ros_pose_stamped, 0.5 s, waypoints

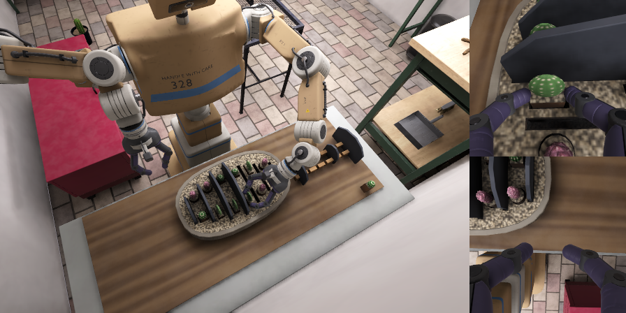R 367 -249 222, 24 0 -97, 0 -100 0, 31, tips 0 -24 146, 0 24 147. L 536 -17 87, 1 -74 -67, -100 -1 0, 33, tips 0 25 146, 0 -24 147. Base. Camera 729 -197 872, -40 23 -89, 46 89 3
right_pose: {position: {x: 0.3670, y: -0.2492, z: 0.2223}, orientation: {x: -0.992, y: -0.001, z: -0.123, w: 0.000}}
right_gripper: {position: 0.0308}
right_thumb: {thumb_x: 0.0000, thumb_y: -0.0239, thumb_z: 0.1463}
right_index: {index_x: 0.0000, index_y: 0.0236, index_z: 0.1470}
left_pose: {position: {x: 0.5359, y: -0.0171, z: 0.0873}, orientation: {x: 0.651, y: -0.641, z: 0.288, w: 0.287}}
left_gripper: {position: 0.0327}
left_thumb: {thumb_x: 0.0000, thumb_y: 0.0248, thumb_z: 0.1460}
left_index: {index_x: 0.0000, index_y: -0.0245, index_z: 0.1465}
base: {forward: 0.0000, left: 0.0000, turn_left: 0.000}

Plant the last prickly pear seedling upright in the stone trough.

right_pose: {position: {x: 0.3674, y: -0.2490, z: 0.2222}, orientation: {x: -0.992, y: -0.001, z: -0.123, w: 0.000}}
right_gripper: {position: 0.0304}
right_thumb: {thumb_x: 0.0000, thumb_y: -0.0234, thumb_z: 0.1463}
right_index: {index_x: 0.0000, index_y: 0.0236, index_z: 0.1469}
left_pose: {position: {x: 0.5360, y: -0.0171, z: 0.0874}, orientation: {x: 0.647, y: -0.643, z: 0.291, w: 0.289}}
left_gripper: {position: 0.0442}
left_thumb: {thumb_x: 0.0000, thumb_y: 0.0313, thumb_z: 0.1462}
left_index: {index_x: 0.0000, index_y: -0.0311, index_z: 0.1468}
base: {forward: 0.0006, left: 0.0008, turn_left: 0.001}
